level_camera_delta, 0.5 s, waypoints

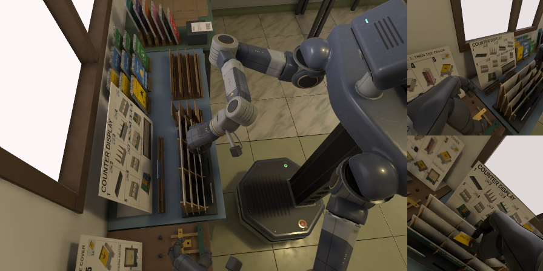R -29 755 361, -7 100 2, -99 -7 -13, 0, tips 15 40 124, 17 53 125, 6 44 69, -9 40 61, -20 38 56. L -38 748 63, 7 83 56, 97 9 -25, 57, tips 15 -11 124, 24 -82 125, 6 -83 125, -10 -40 66, -22 -39 60. Base. Camera 1750, -1 87 49, 100 1 0

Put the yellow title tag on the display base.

R549598526504504515500t501510497i501490496m500500500r500500500l501500500 L500500500500500500501t500500500m500500500l500500500 B500500500
